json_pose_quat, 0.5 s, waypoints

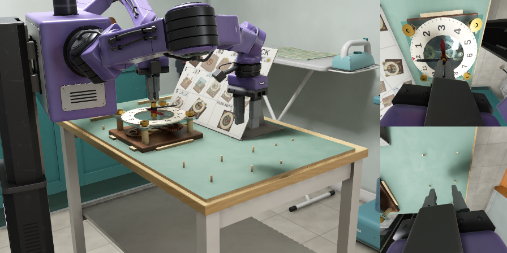R 439 -280 131, 0 0 -100, 32 -95 0, 40. L 302 58 142, 0 0 -100, -100 6 0, 7. Base. Camera -173 -1340 501, 37 88 -30, 92 -40 -2
{"right": {"position": [0.439, -0.280, 0.131], "rotation": [0.001, 0.987, 0.161, -0.002], "gripper": 0.040}, "left": {"position": [0.302, 0.058, 0.142], "rotation": [0.001, 0.687, -0.726, 0.001], "gripper": 0.007}, "base": [0.000, 0.000, 0.000]}

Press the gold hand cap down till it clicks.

{"right": {"position": [0.438, -0.280, 0.131]}, "left": {"position": [0.302, 0.058, 0.125], "rotation": [0.000, 0.687, -0.727, 0.001], "gripper": 0.027}}
